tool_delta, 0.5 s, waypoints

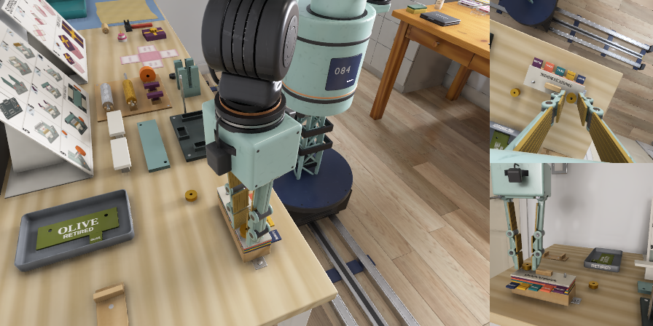R 8 467 345, 0 100 0, 58 0 -82, 33. Camera 552, 1 68 74, 100 -1 0

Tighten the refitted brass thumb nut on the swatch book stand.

R500500500500500500483
